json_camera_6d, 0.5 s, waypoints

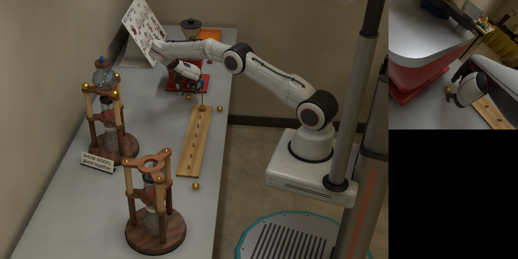R -27 -183 2278, -2 75 66, 97 -14 18, 22, tips 21 36 177, 21 97 178, 9 62 105, -14 57 94, -31 55 85. Base. Camera 1244, -1 -81 -59
{"arm": {"position": [-0.027, -0.183, 2.278], "rotation": [-0.230, -0.650, 0.725, 0.973, -0.141, 0.182], "gripper": 0.022, "thumb": [0.021, 0.036, 0.177], "index": [0.021, 0.097, 0.178], "middle": [0.009, 0.062, 0.105], "ring": [-0.014, 0.057, 0.094], "little": [-0.031, 0.055, 0.085]}, "base": [0.000, 0.000, 0.000]}

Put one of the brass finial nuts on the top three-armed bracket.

{"arm": {"position": [-0.028, -0.161, 2.293], "rotation": [-0.230, -0.654, 0.721, 0.973, -0.141, 0.183], "gripper": 0.023, "thumb": [0.021, 0.035, 0.177], "index": [0.022, 0.097, 0.178], "middle": [0.009, 0.062, 0.106], "ring": [-0.014, 0.057, 0.094], "little": [-0.030, 0.055, 0.085]}, "base": [0.000, 0.000, 0.000]}
